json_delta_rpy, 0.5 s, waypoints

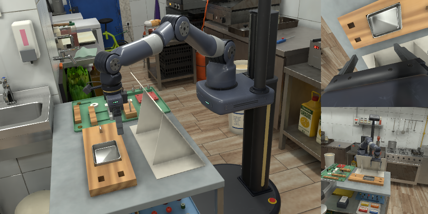R 630 332 1048, 1 1 -100, -2 -100 -1, 110. Base. Camera 713 1295 1556, -22 -87 -43, -95 28 -8

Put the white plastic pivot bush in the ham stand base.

{"arm": {"position": {"x": 16.7, "y": -198.9, "z": -22.6}, "rotation": {"roll": 0.0, "pitch": 0.2, "yaw": -19.2}, "grip": 0.59}}
